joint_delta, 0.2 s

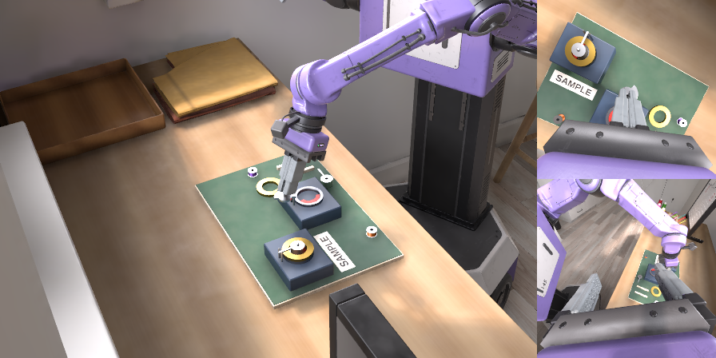R joints 153 77 65 119 130 76 -74, 383 -154 343, 18 84 -51, 95 -2 30, 94. L joints 127 -5 35 62 125 59 15, 667 11 97, 39 -7 -92, -18 -98 0, 4. Torso joints 562. Camera 1571 717 1025, -60 -50 -62, -60 80 -6

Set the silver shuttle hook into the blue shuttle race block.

R500499500499500500500500 L604484472635506486710496
